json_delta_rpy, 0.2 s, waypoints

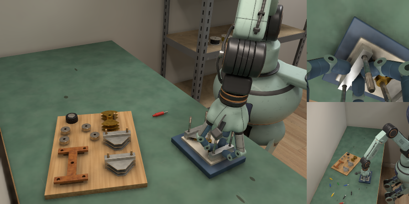R 394 179 36, 0 -4 -100, -19 -98 4, 14, tips 0 -19 132, 10 7 131, -11 7 131. Base. Camera 890 457 497, -59 -62 -52, -74 67 3

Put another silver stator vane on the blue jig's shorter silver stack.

{"arm": {"position": {"x": 0.0, "y": 0.0, "z": 3.0}, "grip": 0.14, "thumb": {"thumb_x": 0.0, "thumb_y": -4.0, "thumb_z": 0.0}, "index": {"index_x": 3.0, "index_y": 2.0, "index_z": 0.0}, "middle": {"middle_x": -3.0, "middle_y": 2.0, "middle_z": 0.0}}, "base": {"forward": -0.1, "left": 0.2, "turn_left": 0.0}}
